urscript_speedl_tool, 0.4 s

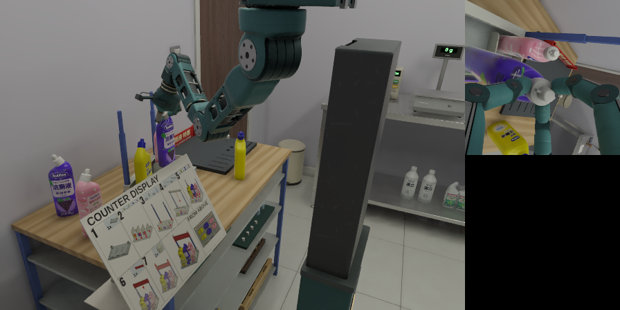R -246 397 1257, -22 69 69, 36 -60 71, 25, tips 0 -23 152, 18 10 151, -16 9 151. Base. Camera 718, 1 41 91, 100 -2 0

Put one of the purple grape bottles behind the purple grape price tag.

speedl(in_tool([0.015, -0.001, 0.033, 0.23, 0.31, -0.35]), a=5)
rq_move(237)
set_thumb([0.000, 0.000, 0.000])
set_index([0.000, 0.000, 0.000])
set_middle([-0.002, 0.000, 0.000])
set_base([0.000, 0.000, 0.000])
